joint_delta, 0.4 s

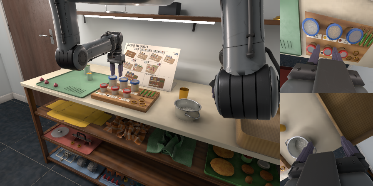R joints -29 13 14 124 -43 -74 64, 315 -337 958, 32 -13 -94, -39 -92 0, 94. L joints -5 -1 6 104 -3 -99 -2, 402 275 936, 0 -1 -100, 3 -100 1, 42. Torso joints 617. Base. Camera -441 -271 1289, 82 38 -43, 43 -90 3

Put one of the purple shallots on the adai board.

R500501499500501500500500 L497478689502468508342500 B500500500
